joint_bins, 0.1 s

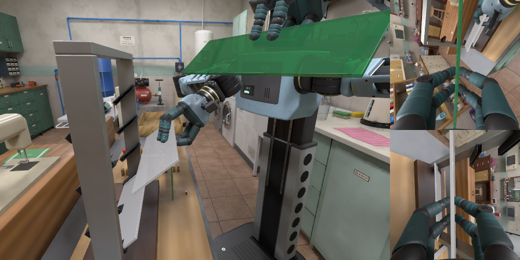R joints 79 -8 -82 83 23 -91 97, 551 143 262, 82 5 -57, 56 -24 79, 0, tips 19 -10 130, 19 4 130, -19 4 130, -19 -10 130. L joints 82 84 -33 128 -93 90 -133, 442 323 473, 77 -5 -63, -63 -11 -77, 0, tips 18 11 129, 19 -3 129, -19 -4 129, -19 9 130. Torso joints 711. Base. Camera 711 578 431, -46 -83 -31, -87 49 0

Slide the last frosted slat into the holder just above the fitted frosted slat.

128 129 129 127 129 130 127 0 128 128 128 128 128 128 128 128 128 128 128 128 128 128 128 128 128 128 128 1 128 128 128 128 128 128 128 128 128 128 128 128 128 128 128 128
